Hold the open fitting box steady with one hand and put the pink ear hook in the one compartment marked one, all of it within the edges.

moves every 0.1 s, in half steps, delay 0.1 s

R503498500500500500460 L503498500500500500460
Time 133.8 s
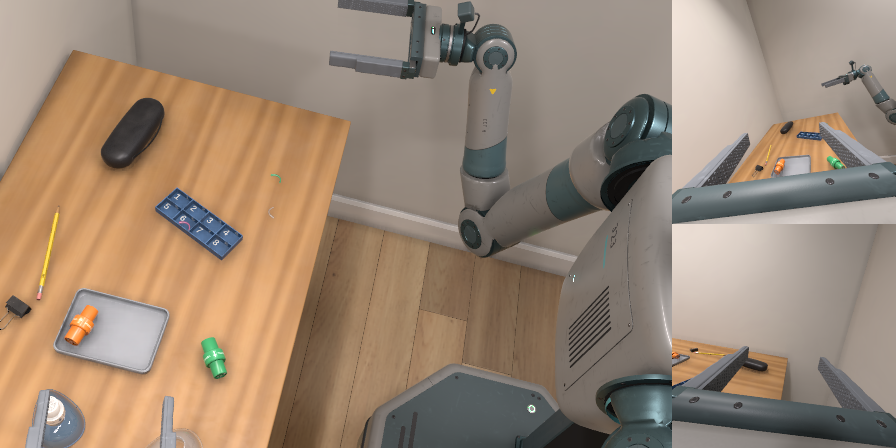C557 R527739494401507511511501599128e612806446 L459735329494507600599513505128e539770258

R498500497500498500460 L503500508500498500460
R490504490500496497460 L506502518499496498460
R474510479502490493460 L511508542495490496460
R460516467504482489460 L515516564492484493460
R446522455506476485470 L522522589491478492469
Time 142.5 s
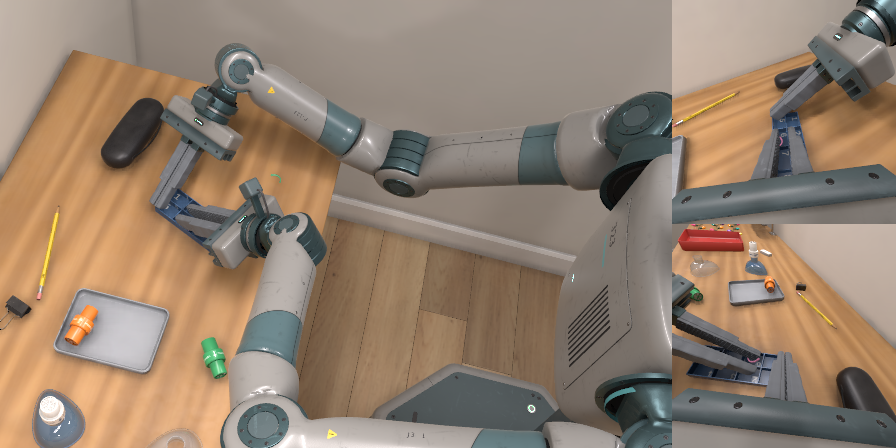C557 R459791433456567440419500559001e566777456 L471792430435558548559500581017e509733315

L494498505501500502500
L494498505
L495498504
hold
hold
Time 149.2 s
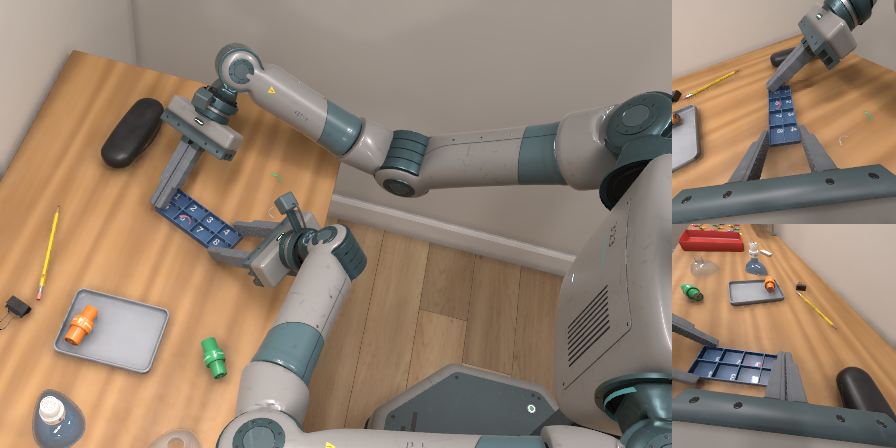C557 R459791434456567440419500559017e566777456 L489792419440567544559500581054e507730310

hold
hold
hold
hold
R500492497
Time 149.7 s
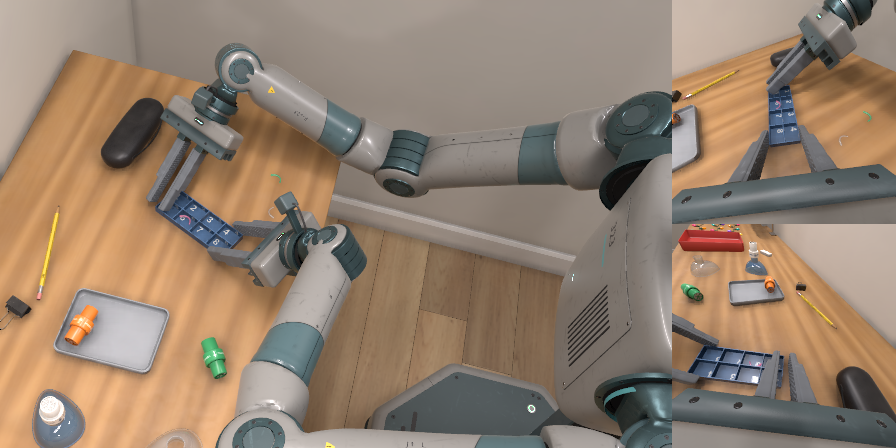C557 R459791434456566440419500559016e566777456 L489792419440567544559500581054e507730310

R502486496502498499500
R502480496504494499500
R505476496506488498500
R506480495510478497500
R510486493514470495500
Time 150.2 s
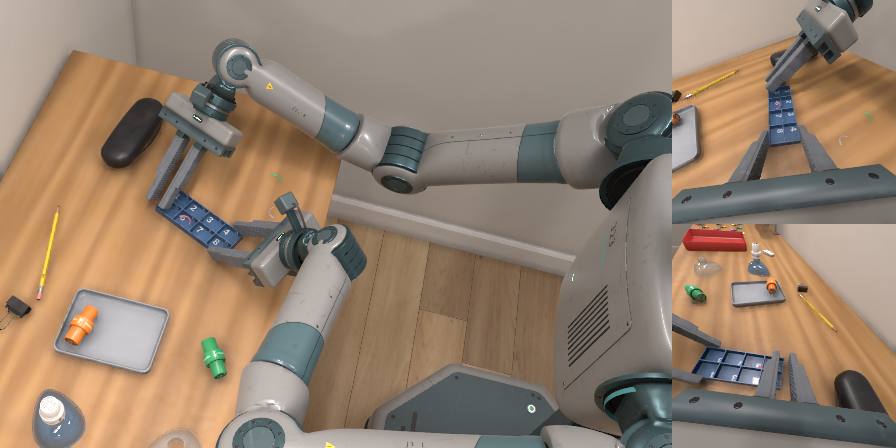C557 R459788433459568439417500555016e563773458 L489792419440567544559500581054e507730310

R511492492517464492500
R512494493517462492500
R512494493517460492500 L500498497
R515494494517460492500
R515494494518460494500
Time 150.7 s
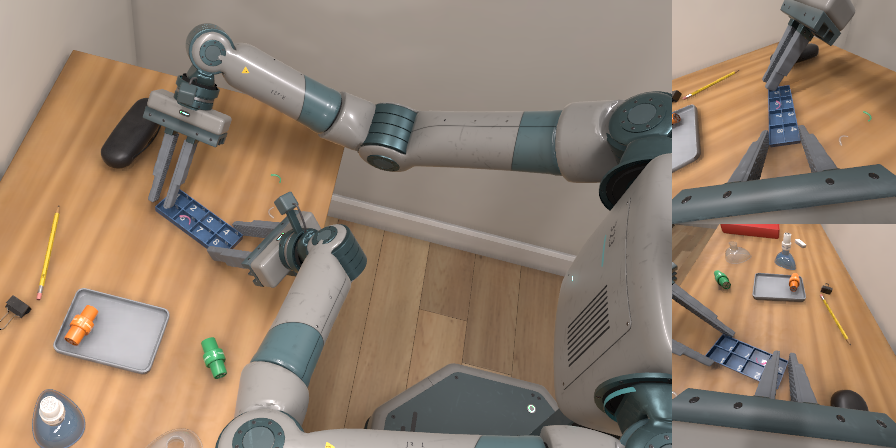C557 R461787432478576439406499533016e556763460 L489792419440567544559500581054e507730310

R515496494520460497500e462436503 L502498499
R514498495520460500500e466436508
R515500496520460500500e469438506
R515498496519462498500e468442494
R514498495517462500500e469446488
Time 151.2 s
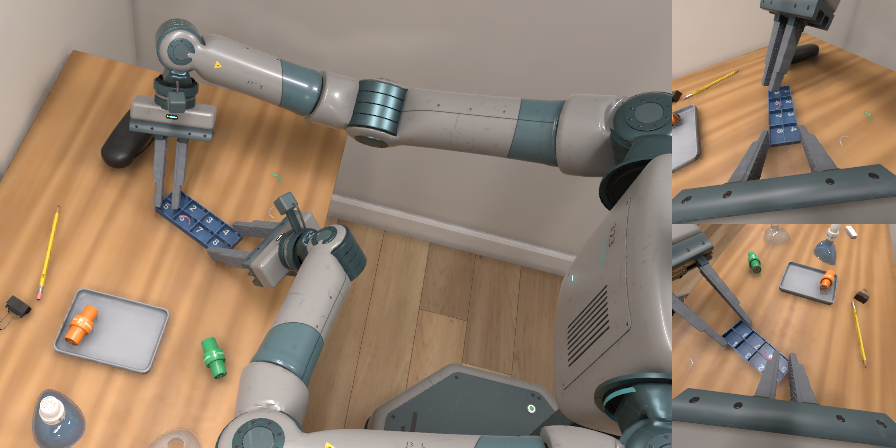C557 R464787431498585448400499502016e548750462 L488792419440567544559500581054e507730310

R514498495518460501500e476450488
R515500496518460504500e480460490
R515500496519460506500e483466490
R514500495518460507500e487470492
R514500495518460507500e488468497
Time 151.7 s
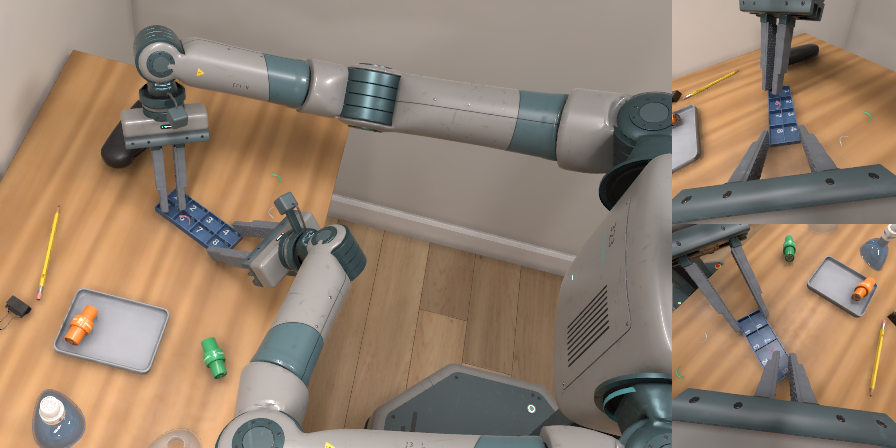C557 R467788430511592463405499469016e543740460 L488792419440567544559500581054e507730310

R515500496518460507500e490466503
R515502496516462508500e493472508
R515502496516462511500e496478511
R516504498514460512500
R514504499514460512500
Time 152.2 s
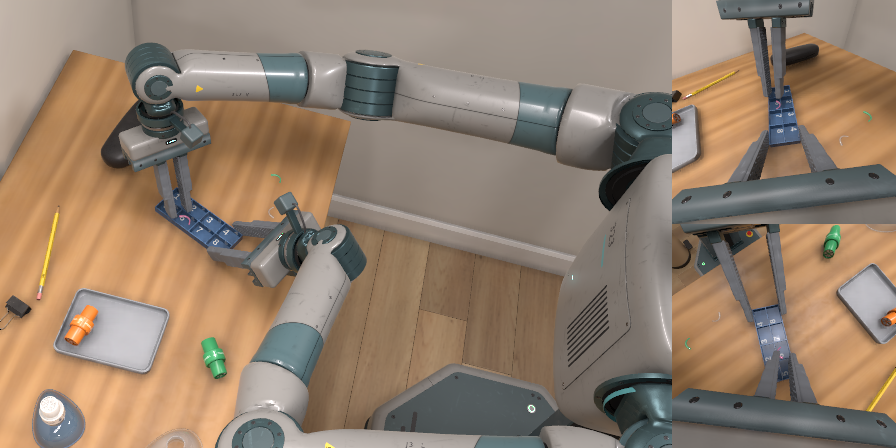C557 R469788430514597478417499444016e542735463 L488792419440567544559500581054e507730310

R513506498512460513500
R513506498511462512500e503496510
R512504499510468510500e502490513
R509500498508476507500e500486510
Re500492503
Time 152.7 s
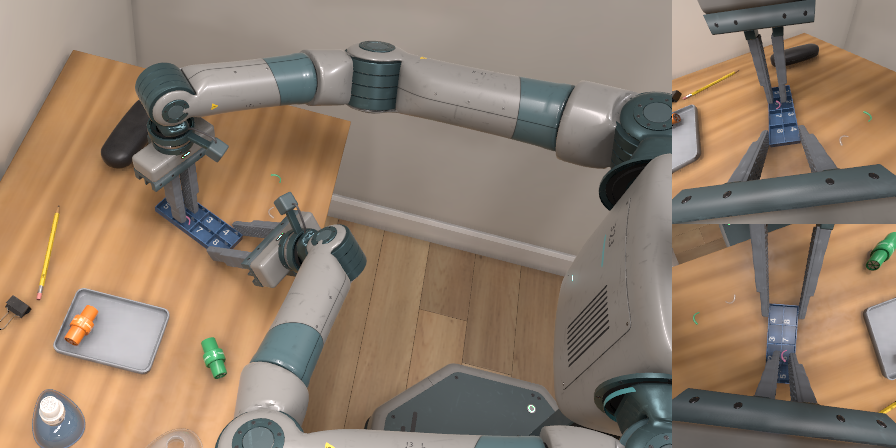C557 R471790430509599491437499422016e544735466 L488792419440567544559500581054e507730309

R503498498
hold
hold
hold
R503502500
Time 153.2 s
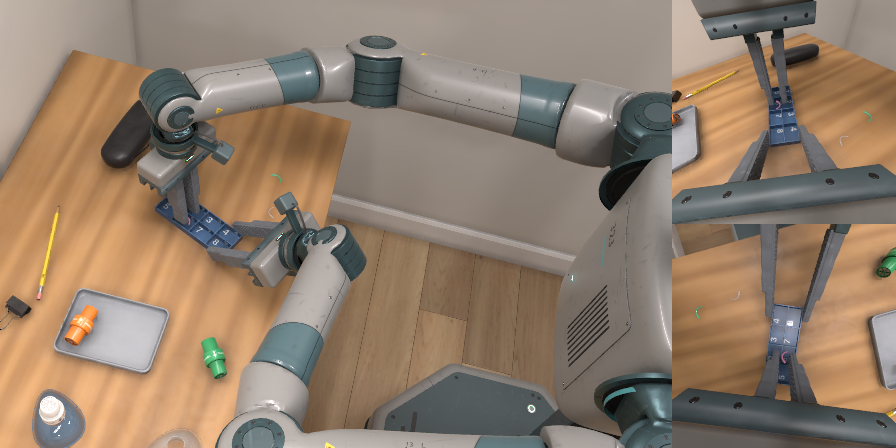C557 R472790429508599494442500419016e544734467 L488792419440567544559500581054e507730310

R503506500502500499500
R503510500
R502510499
R502510499
R502508499
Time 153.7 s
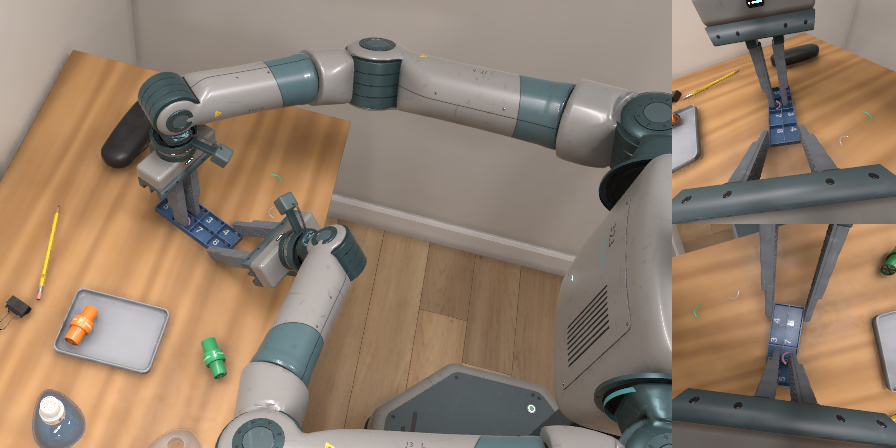C557 R472793430509599494442501419016e544735467 L488792419440567544559500581054e507730310

R503506500
R501502502
R502500503
R504498502
R505498504
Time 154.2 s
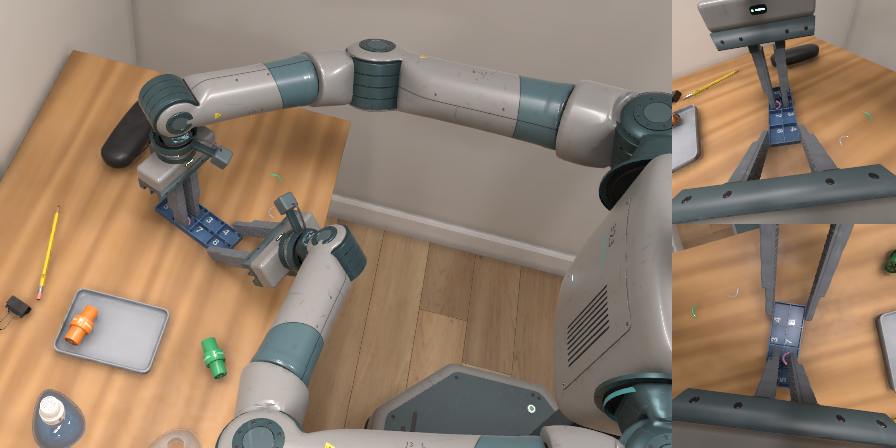C557 R472794430509599494442500419016e544735467 L488792419440567544559500581054e507730310

R505498504
R505498504499500498500
R507496502498500497500
R506496501498500497500
R503496500
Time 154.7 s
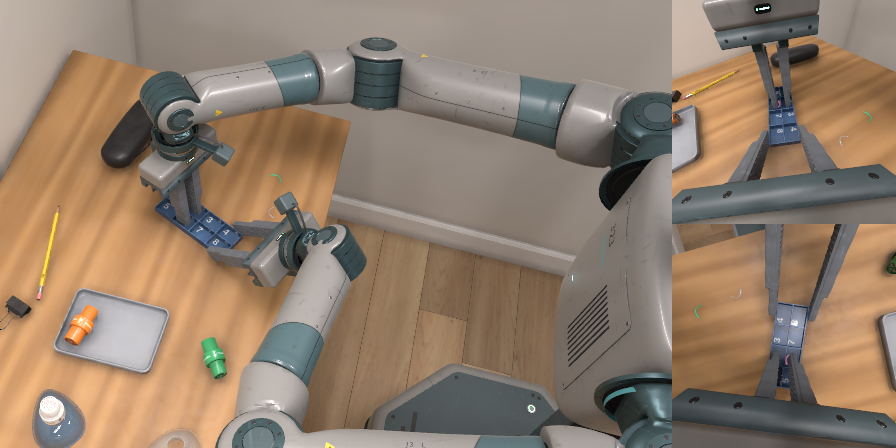C557 R473794431510599493442500419016e545735468 L488792419440567544559500581054e507730310

hold
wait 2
R503496498
R503492498
R502482496499502498500
R502474496
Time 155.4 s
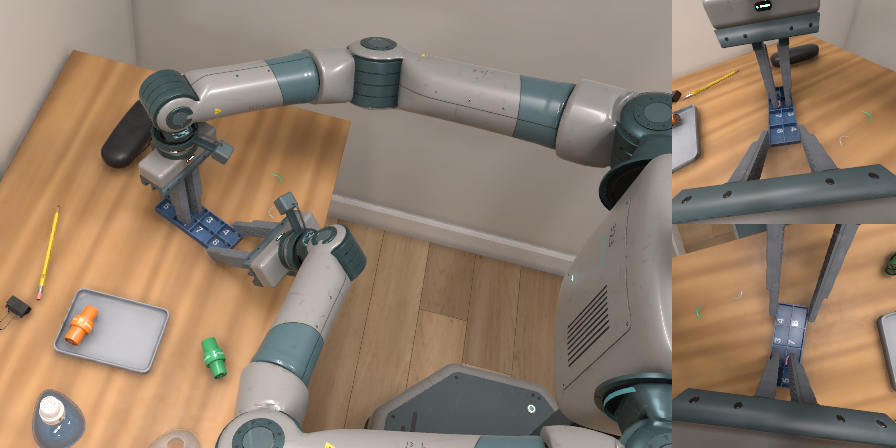C557 R473793431510599493442500419016e545735468 L488792419440567544559500581054e507730309

R502474496495512496500
R501480494492522493500
R501486494490532490500
R501490492489536488500
R501490492487540490500
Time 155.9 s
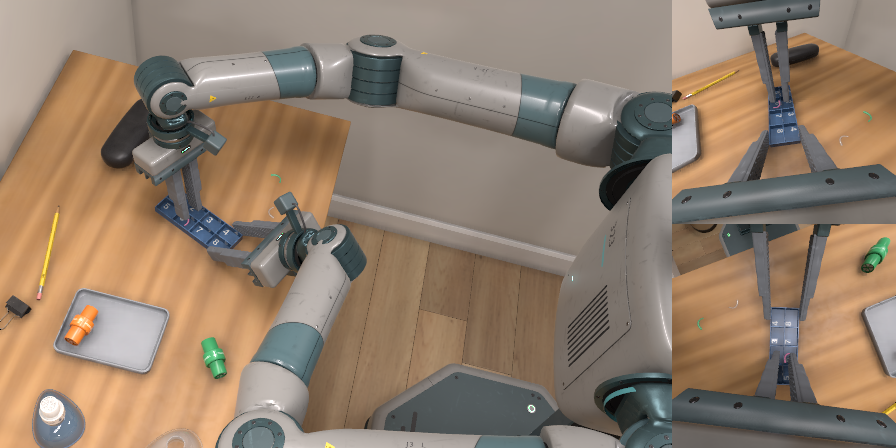C557 R473789430514598485429499430016e544733467 L488792419440567544559500581054e507730310

R500492490487542490500
R498492491487542490500
R500492493486540491500
R500494493485540494500
R501494494485540494500
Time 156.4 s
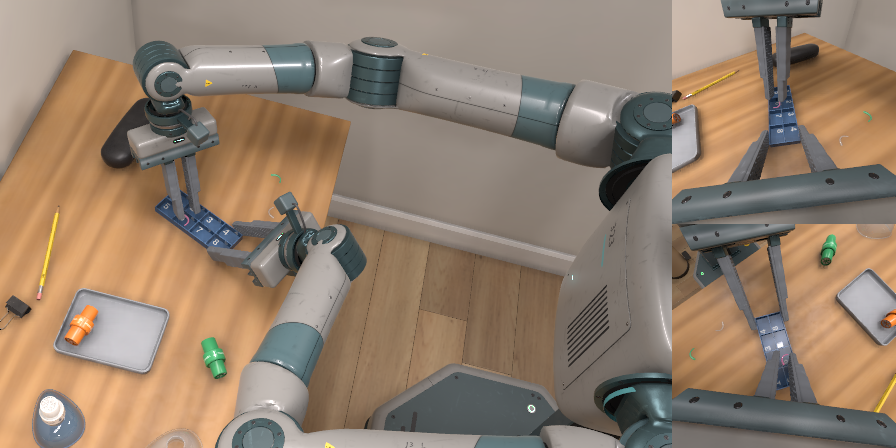C557 R472787429514594470410499456016e545735468 L488792419440567544559500581054e507730310

R500496493484540495500
R498494494484540495500
R498496494484540495500
R500496493483542498500
R500496493483542498500
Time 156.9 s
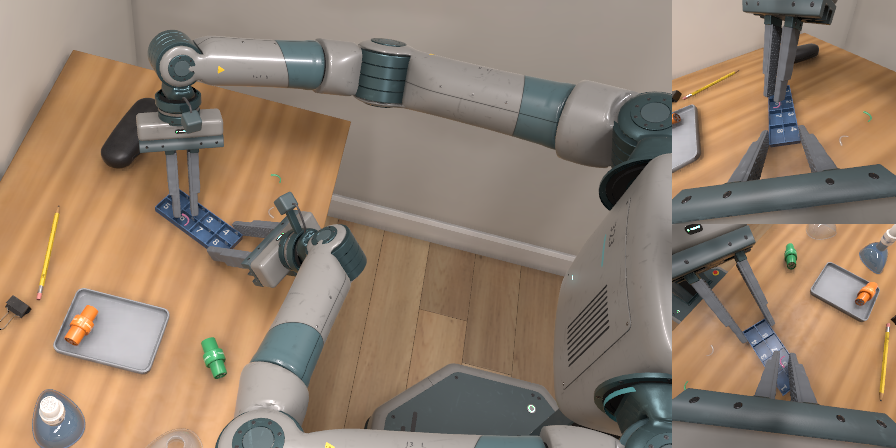C557 R471787427506589455401500486016e550740474 L488792419440567544559500581054e507730310

R500496493483540500500e535542524
R498496494483540500500
R499496496483540500500
R499496496484540502500
R499498496482540503500
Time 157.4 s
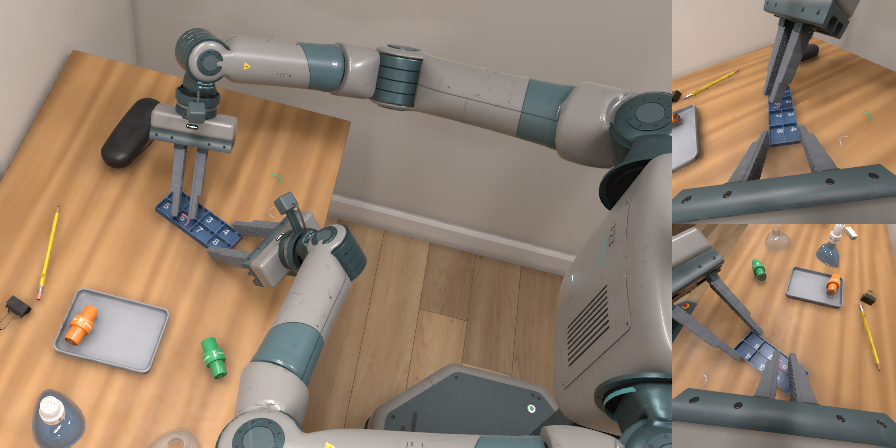C557 R471786427490583445402500517016e559749480 L488792419440567544559500581054e507730309

R499498496484540505500
R499498496483542508500
R501496494483542508500
R501498494483540508500
R499496496485534506500
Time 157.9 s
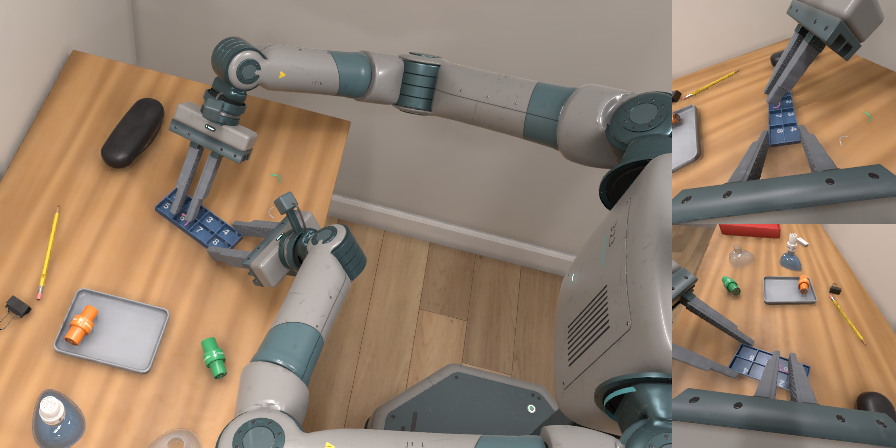C557 R470786426470576442411499545016e569757485 L488792419440567544559500581054e507730309

R500498497489528506500
R500498497494518505500
hold
hold
hold
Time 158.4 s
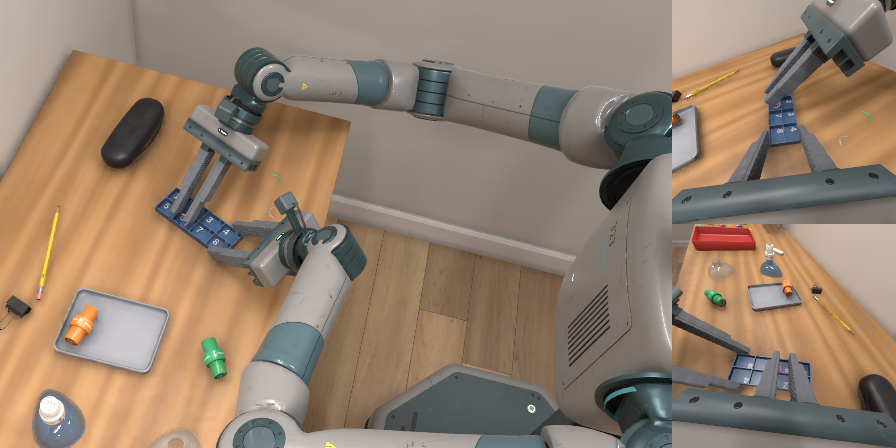C557 R470786426458571443419500559016e577763488 L488792419440567544559500581054e507730309

R502504499500500500492
R502510499
R503514498
R502516496502498499500
R502514496
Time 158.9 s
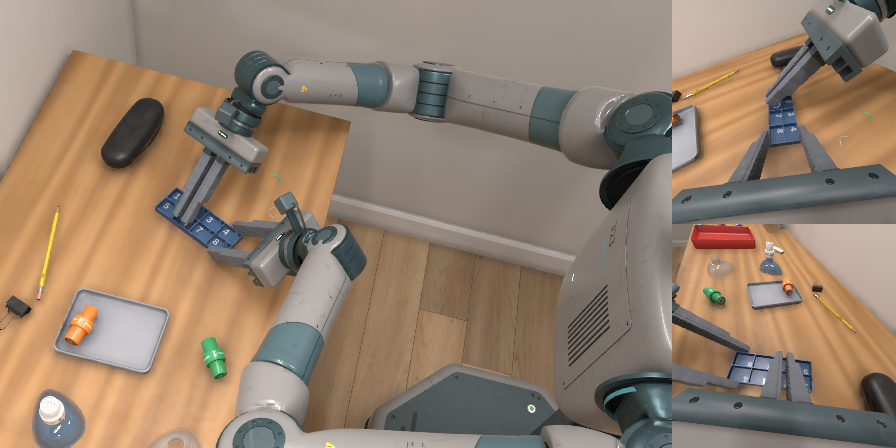C557 R470789426458571443419500559007e577763487 L488792419440567544559500581054e507730309

R504512495
R505510496500500500500
R503510498
R502508499
R502506499
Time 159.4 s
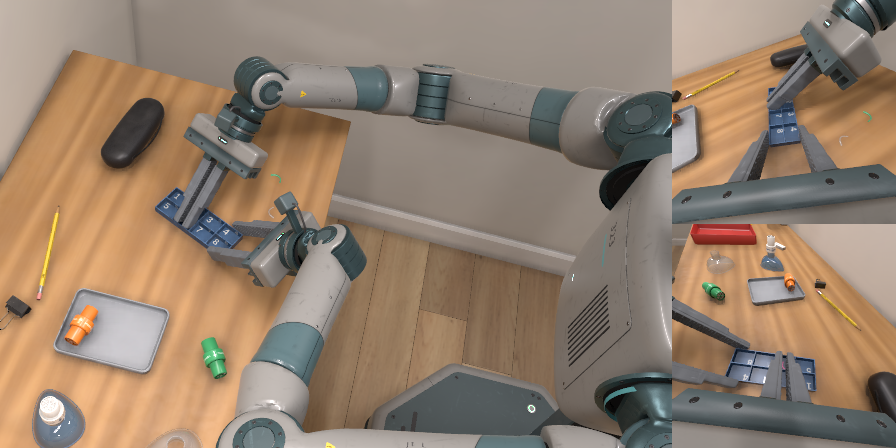C557 R470792426459571443419500558007e578765487 L488792419440567544559500581054e507730309

hold
R503502498
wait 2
R503502498500500500503
R503502498500500500503
R503502498500500500496
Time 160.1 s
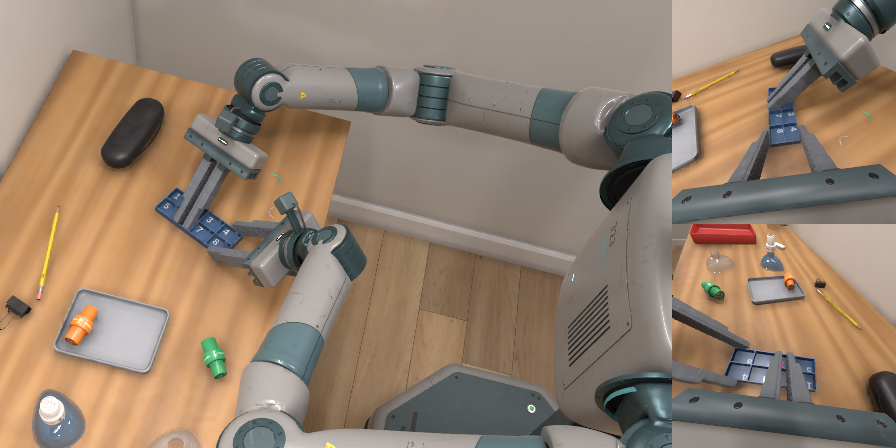C557 R470792426459571442419500558010e578765487 L488792419440567544559500581054e507730309

hold
hold
hold
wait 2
R502502496500500497495
hold
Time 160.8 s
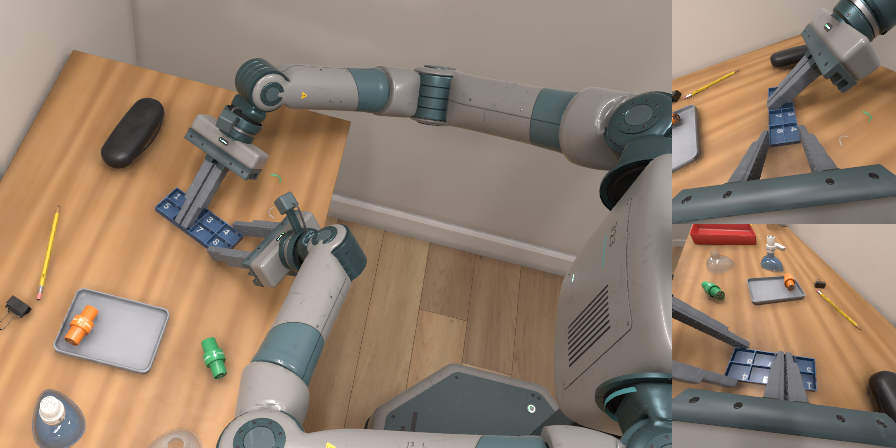C557 R471792425458570442419500558002e578765487 L488792419440567544559500581054e507730309

hold
hold
hold
hold
R503498498
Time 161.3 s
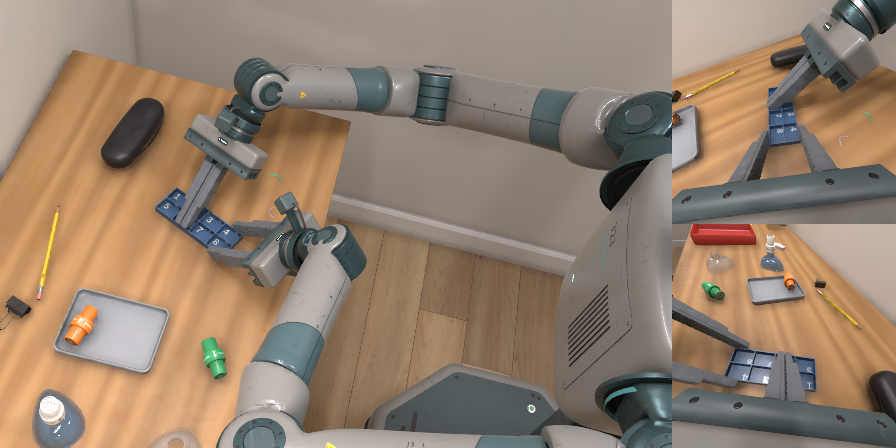C557 R471792425459571442419501558001e578765487 L488792419440567544559500581054e507730309

R502494496
R504484495e492500493
R502474496
R499468506498500504500
R495470516495500504500
R488478534490500507500
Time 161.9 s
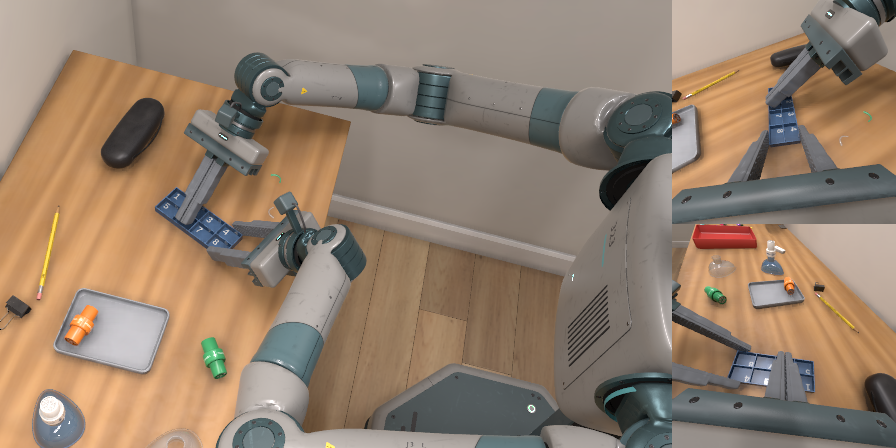C557 R471788426459570442419500558001e577764487 L488792419440567544559500581054e507730309

R482488546487500510500
R482494546487500510500
R486496535489500508500
R492496519
R498496507
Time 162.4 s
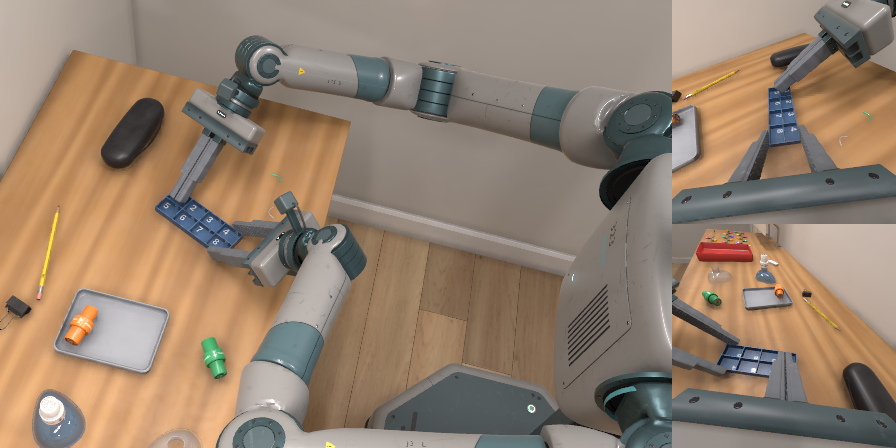C557 R467786435455562436419501558001e580765489 L488792419440567544559500581054e507730309

hold
hold
hold
R502506499
R500512497501500502500
R502518496
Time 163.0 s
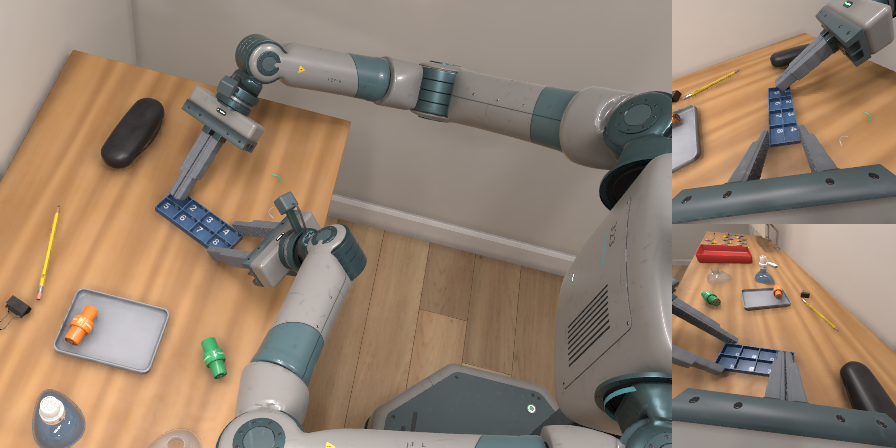C557 R467787435455562436419500558001e580765489 L488792419440567544559500581054e507730309

R502516496
R503516498
R502512499
R502508499
hold
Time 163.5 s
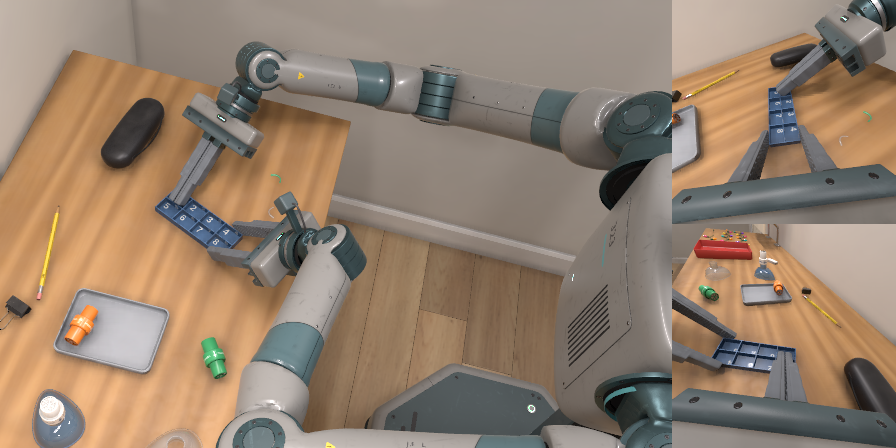C557 R467791435454562436419500558001e581766488 L488792419440567544559500581054e507730309

hold
hold
R502498499500502500510
R502498499500502500507
hold
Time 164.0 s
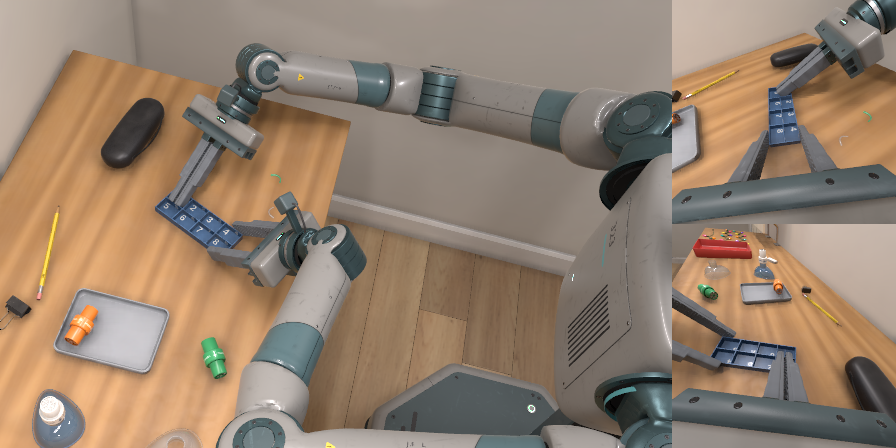C557 R467791435454562436419500559005e581766488 L489792419440567544559500581054e507730309

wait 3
R502496496
R500490497
R502484499
R504472502
R509462506
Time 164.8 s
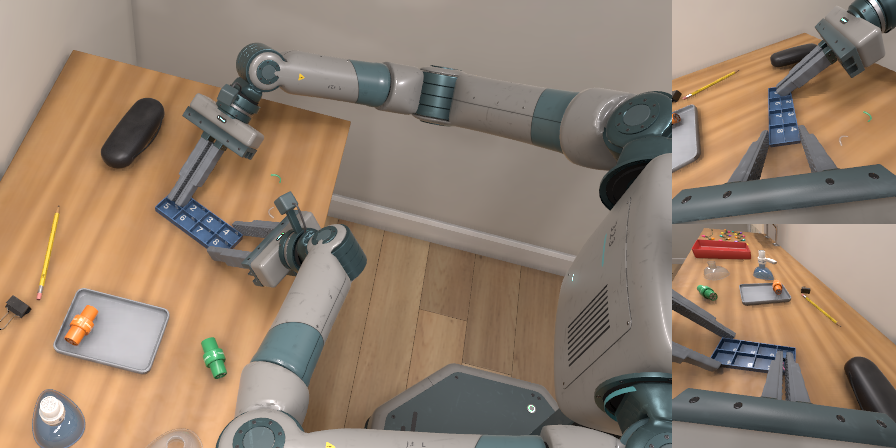C557 R467790435454562436419500559005e581766489 L488792419440567544559500581054e507730309

R516446515
R521438524
R522438529
R518450524
R512470513
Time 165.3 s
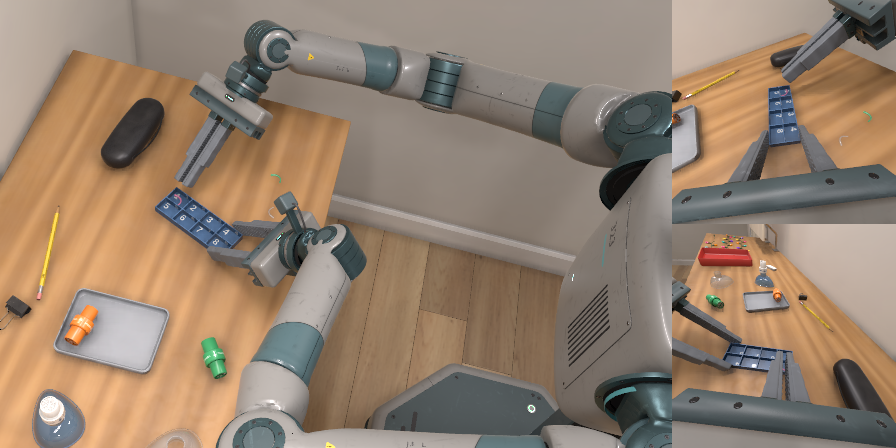C557 R470778440453562437419500559005e583761494 L488792419440567544559500581054e507730309

hold
R503494498
hold
hold
R502498499500500500524 L502498499500500500510
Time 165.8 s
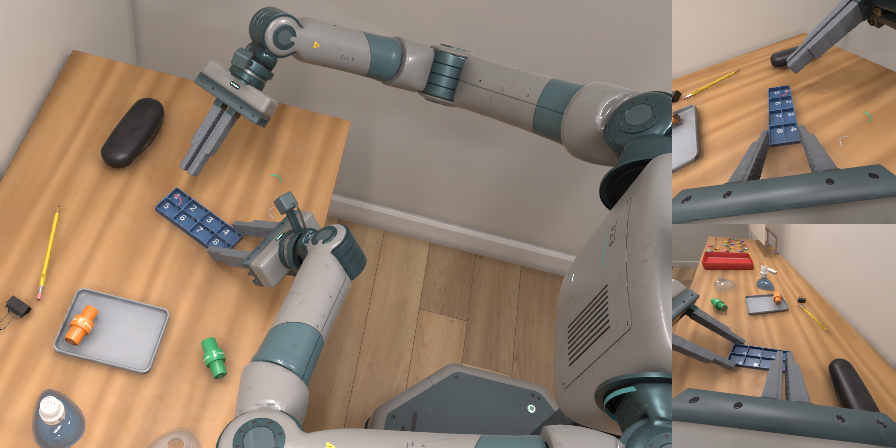C557 R471776441454562436419500559005e583760495 L488792419440567544559500581054e507730309

hold
hold
hold
R503496498
R507486502 L500494497
R511472512 L500488497
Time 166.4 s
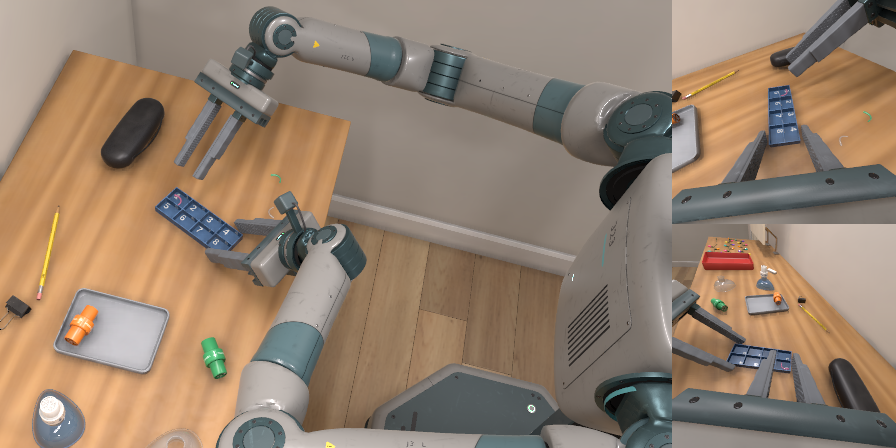C557 R471776441454562436419500559029e583760495 L488792419440567544559500581064e507730310

R520450523 L502480496
R526436531 L506470495
R527432532 L516458488
R524440529e505478516 L527448480
R516458518 L543438468
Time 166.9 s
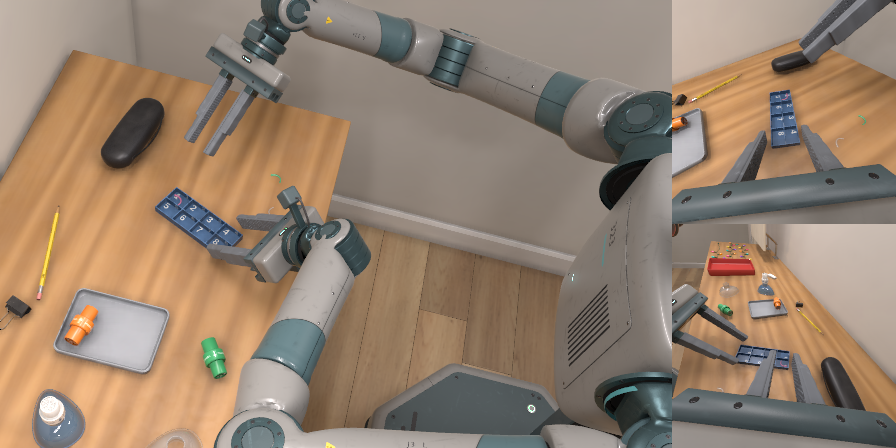C557 R476765447453562436419500559029e585755500 L490787418440567544559500581064e507728309

R509476508 L553430460e491458482
R504490502 L559424456e491454482
L558428457e493456488
L548438464e496466491
L535456474e498474497
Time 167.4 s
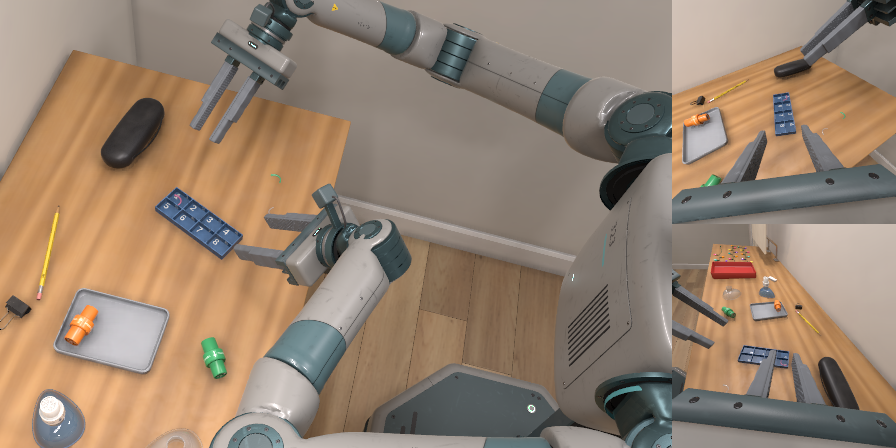C557 R477761449454562436419500559029e586753501 L501772410440567544559500581064e505719305

L521474484
hold
hold
hold
hold
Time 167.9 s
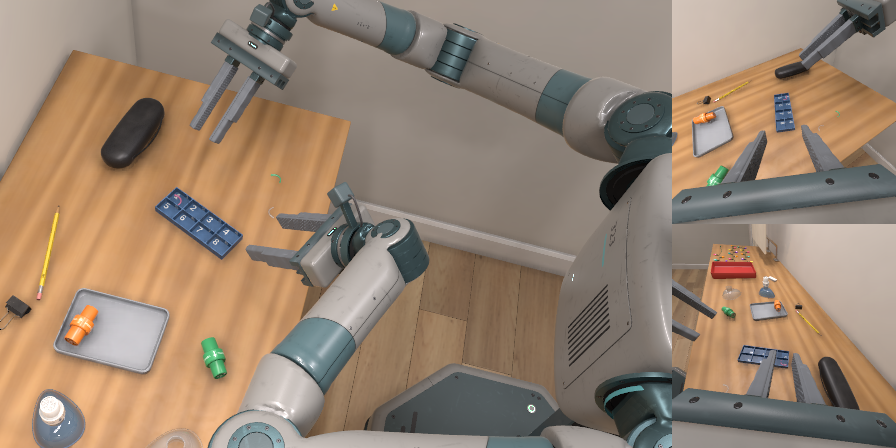C557 R477761449454562436419500559029e586753501 L505767408440567544559500581064e505716304

hold
hold
hold
hold
hold
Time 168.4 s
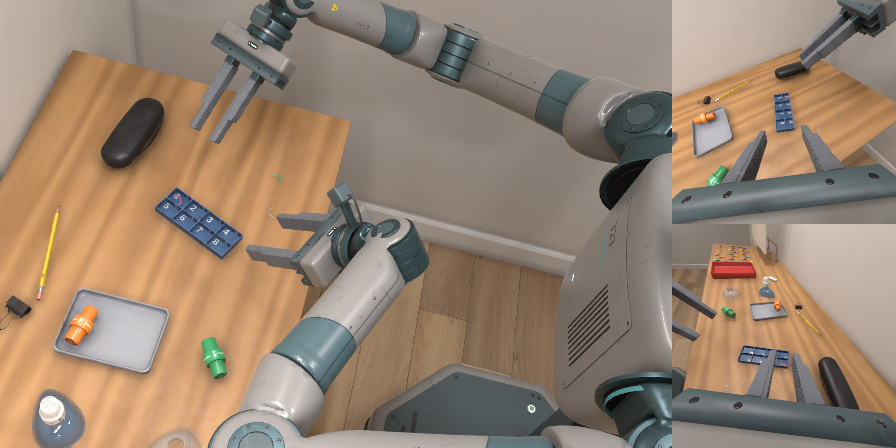C557 R477761449454562436419500559029e586753501 L505767408440567544559500581064e505716304

done
